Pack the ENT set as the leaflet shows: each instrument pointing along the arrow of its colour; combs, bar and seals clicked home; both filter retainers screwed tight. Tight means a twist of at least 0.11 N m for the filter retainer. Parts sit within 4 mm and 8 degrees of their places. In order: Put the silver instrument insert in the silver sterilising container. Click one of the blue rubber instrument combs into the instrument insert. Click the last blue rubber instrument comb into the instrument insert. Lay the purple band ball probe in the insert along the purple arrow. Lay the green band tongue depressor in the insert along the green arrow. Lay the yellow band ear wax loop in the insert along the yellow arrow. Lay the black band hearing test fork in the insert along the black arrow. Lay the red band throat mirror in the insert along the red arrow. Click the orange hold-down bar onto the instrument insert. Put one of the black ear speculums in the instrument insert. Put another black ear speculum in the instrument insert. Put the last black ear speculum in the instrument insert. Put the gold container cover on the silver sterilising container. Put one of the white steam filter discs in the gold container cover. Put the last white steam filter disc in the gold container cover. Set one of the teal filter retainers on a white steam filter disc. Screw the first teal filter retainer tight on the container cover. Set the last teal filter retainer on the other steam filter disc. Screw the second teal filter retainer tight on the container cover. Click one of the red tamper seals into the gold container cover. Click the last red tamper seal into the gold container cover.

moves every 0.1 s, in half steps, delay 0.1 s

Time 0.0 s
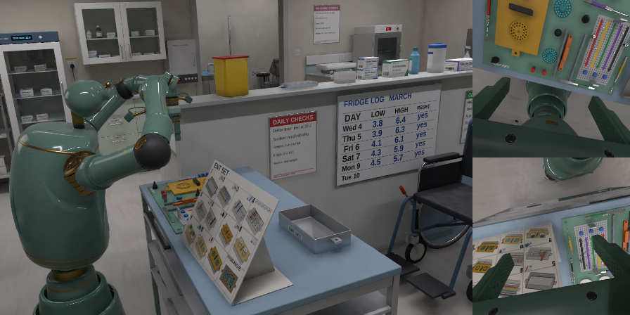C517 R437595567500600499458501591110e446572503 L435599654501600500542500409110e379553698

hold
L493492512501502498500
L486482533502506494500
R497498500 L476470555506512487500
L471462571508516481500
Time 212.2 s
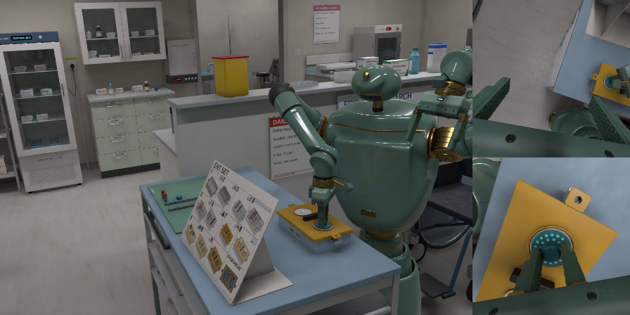C517 R569653553501600500454500411035e540555604 L623576501461589477450500586110e704567513

hold
R502500501499494502500
R502500501500472500500
R502500501500444500500
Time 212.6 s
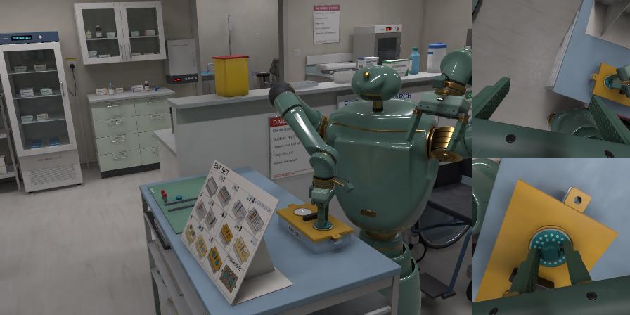C517 R569654553500600500456500410034e541555604 L623576501461589477450500586110e704567513

R500500503500414500500
R500500503500394500500
R500498503500386500500
R500500503500384500500
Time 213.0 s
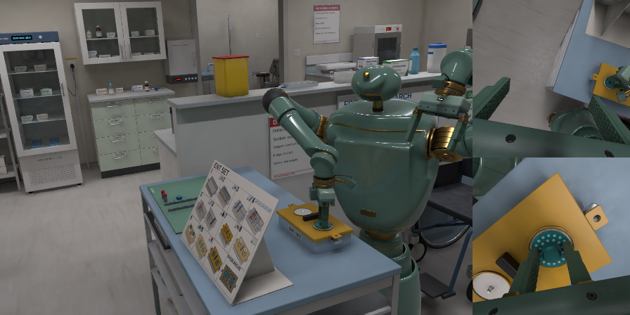C517 R569653553501600499511499401034e534561605 L623576501461589477450500586110e704567513

R499500502502384501500
R499500502502384501500
R500500500500386500500
R500500503501384498500
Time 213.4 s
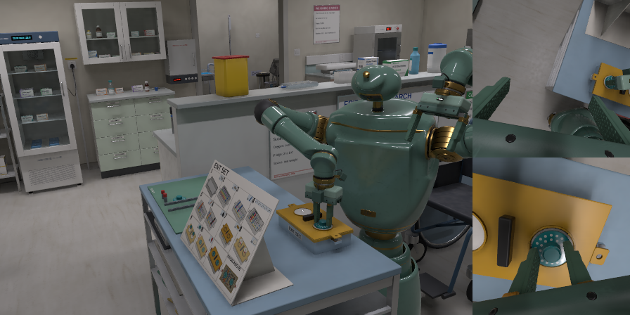C517 R569653553500600499581499442034e527570606 L623576501461589477450500586110e704567513

R500500503502384501500
R500500500502384501500
R500500500500384500500
R500500500500386500500
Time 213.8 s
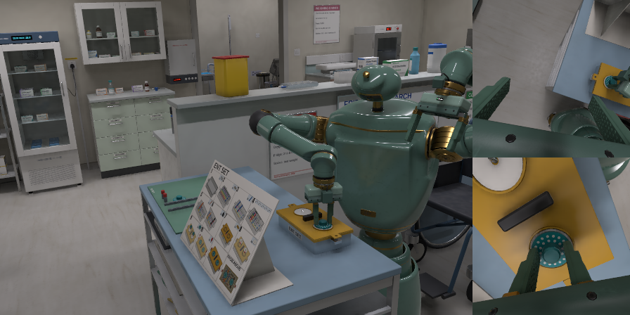C517 R569653554501600499598499522034e522579607 L623576501461589477450500586110e704567513

R499500502500384500500
R500500500500384500500
R500500500500384500500
R500498500500384500500
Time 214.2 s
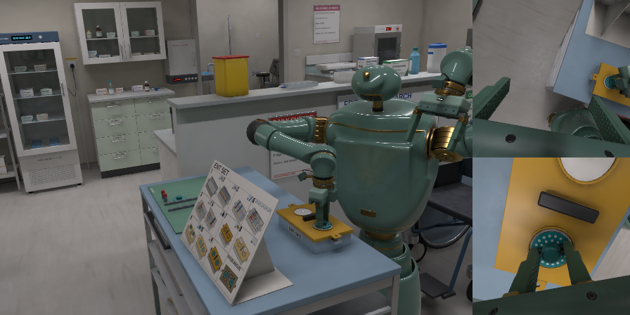C517 R568653553501600499549500587034e520588607 L623576501461589477450500586110e704567513

R501498498499384502500
R501500498499384502500
R503500500502384501500
R502500501502388501500
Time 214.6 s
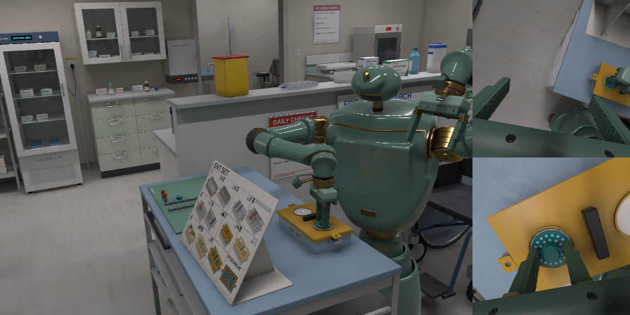C517 R568653553501600499468501595034e519596607 L623576501461589477450500586110e704567513

R502500501500404500500
R500500500500424500483
R500498500500456500500
hold
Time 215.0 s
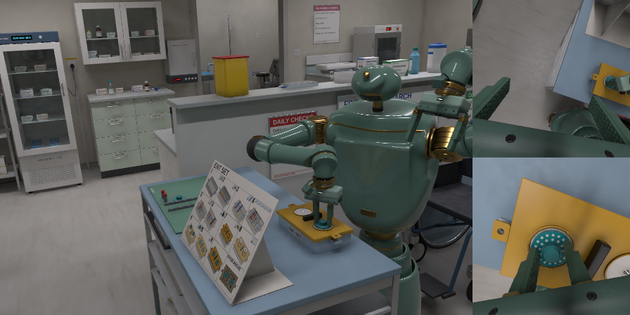C517 R568653553501600499414501552031e520603607 L623576501461589477450500586110e704567513

hold
hold
hold
R502498501500528500490
R502498501500560500500
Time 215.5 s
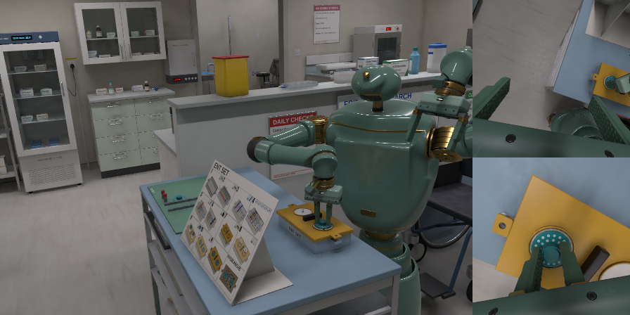C517 R568653553501600499411501545025e520603607 L623576501461589477450500586110e704567513

R500498503498588499500
R500498503497606500500
R499498502499614502500
R499498502500616500500e502468501
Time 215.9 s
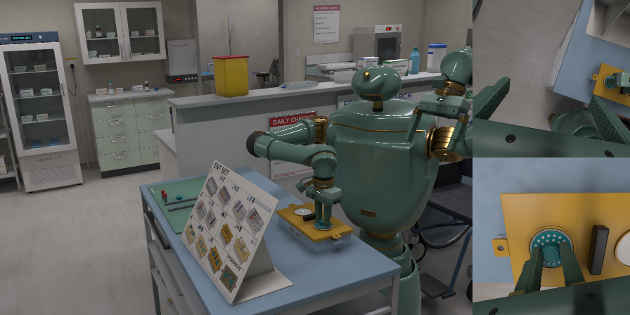C517 R568653553501600499450501587025e519597607 L623576501461589477450500586110e704567513

R500498503500616500500
R500498503500616500500
R502498501500616500500
R502498501500616500500
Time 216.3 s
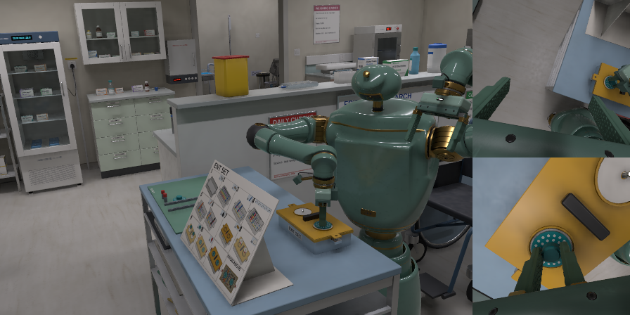C517 R568653553501600499531500595025e520590607 L623576501461589477450500586110e704567513

R502498501498616499500
R502498501499614502500
R502498501499616502500
R502498501499616502500
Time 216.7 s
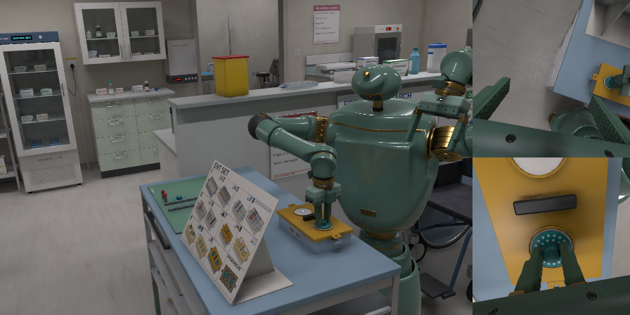C517 R569653553501600500592499540025e522581607 L623576501461589477450500586110e704567513

R502498501499616502500
R500498500500614500500
R500498500500616500500
R500498500499616502500
